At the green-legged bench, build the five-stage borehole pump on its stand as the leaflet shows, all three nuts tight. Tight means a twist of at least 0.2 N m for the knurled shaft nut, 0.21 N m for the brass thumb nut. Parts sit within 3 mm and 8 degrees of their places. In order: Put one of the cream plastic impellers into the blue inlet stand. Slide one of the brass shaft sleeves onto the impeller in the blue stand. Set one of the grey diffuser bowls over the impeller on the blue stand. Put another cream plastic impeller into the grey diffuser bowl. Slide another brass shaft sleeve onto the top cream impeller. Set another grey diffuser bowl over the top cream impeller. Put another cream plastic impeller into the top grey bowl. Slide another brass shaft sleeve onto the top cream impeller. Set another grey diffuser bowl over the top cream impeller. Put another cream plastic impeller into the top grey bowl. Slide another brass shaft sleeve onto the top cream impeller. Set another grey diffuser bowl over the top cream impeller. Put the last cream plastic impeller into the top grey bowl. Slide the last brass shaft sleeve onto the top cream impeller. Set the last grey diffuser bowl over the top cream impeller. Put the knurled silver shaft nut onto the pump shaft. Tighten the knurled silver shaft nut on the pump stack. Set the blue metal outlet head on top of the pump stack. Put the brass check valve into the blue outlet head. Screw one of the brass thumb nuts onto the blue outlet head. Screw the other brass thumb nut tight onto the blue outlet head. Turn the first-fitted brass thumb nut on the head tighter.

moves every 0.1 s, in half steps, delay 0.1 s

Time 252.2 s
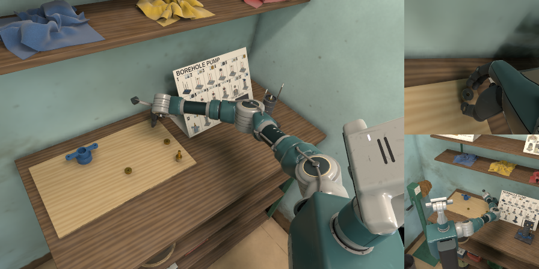C547 R474716462483599500501500600034t515522624i524571625m506572625r490540566l479539560e562653414

hold
R502498496
Rt500505500i500495500m500495500
hold
Rt500505500i500495500
Rt500504500i500495500m500495500
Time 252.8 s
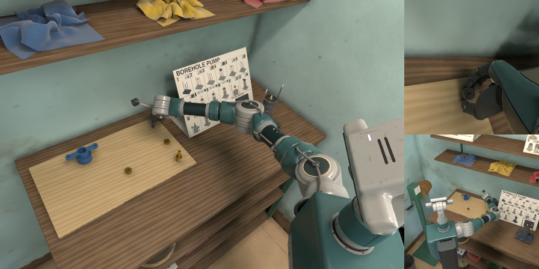C547 R474717462483599500501500600026t515526624i524567625m506568625r490540566l479539560e562654414

Rt500504500i500495500m500495500
Rt500501500i499500500m500495500
Ri500499500m500499500
Rt500506499i499497499m500498499r500500499l500500499
Rt501510497i500494498m500496498r500500497l501500497
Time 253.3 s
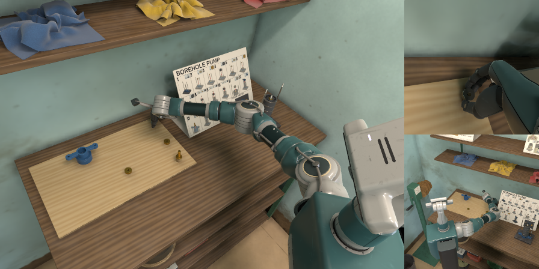C547 R474717462483599500501500600022t515527625i524565626m506565626r490540566l479539560e562654414

Rt501512497i499494498m500495498
Rr500500497l501501497
Rt501511497i499494499m500494498r500500497l501500497
R502498499
Rr500500497l500500498
